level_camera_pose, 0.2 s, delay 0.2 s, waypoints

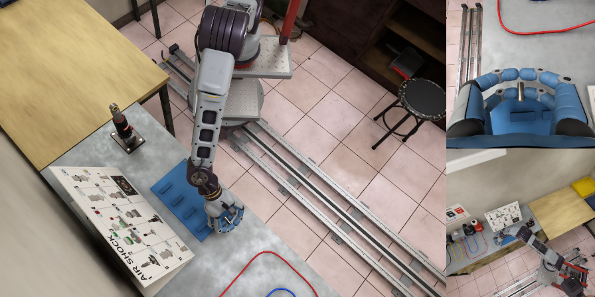R 86 1062 229, 42 79 -45, -73 0 -68, 0, tips 18 -10 128, 18 6 128, -18 11 130, -18 -12 130. Base. Camera 1907, 5 90 43, 100 -6 0
R521765307542579455427500432000t500500500i500500500m500500500r500500500 B500500500

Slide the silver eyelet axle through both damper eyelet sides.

R519763309542578455427500432000t500501499m500493497r500507497
